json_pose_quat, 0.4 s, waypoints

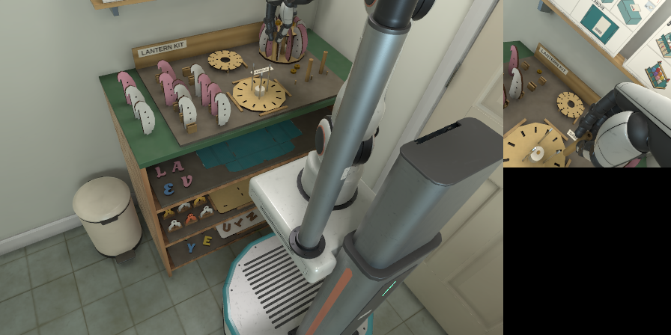R 563 -123 1108, 6 1 -100, 99 15 6, 2, tips 21 55 176, 35 77 178, 8 80 178, -14 60 80, -31 59 73. Base. Camera -336 526 1699, 55 -37 -75, -49 -87 7
{"arm": {"position": [0.563, -0.123, 1.108], "rotation": [0.021, 0.651, 0.759, 0.021], "gripper": 0.002, "thumb": [0.021, 0.055, 0.176], "index": [0.035, 0.077, 0.178], "middle": [0.008, 0.080, 0.178], "ring": [-0.014, 0.060, 0.080], "little": [-0.031, 0.059, 0.073]}, "base": [0.000, 0.000, 0.000]}

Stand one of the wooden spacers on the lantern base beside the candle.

{"arm": {"position": [0.562, -0.115, 1.096], "rotation": [0.017, 0.649, 0.760, 0.024], "gripper": 0.000, "thumb": [0.023, 0.068, 0.171], "index": [0.032, 0.070, 0.175], "middle": [0.009, 0.074, 0.174], "ring": [-0.014, 0.061, 0.080], "little": [-0.030, 0.059, 0.073]}}
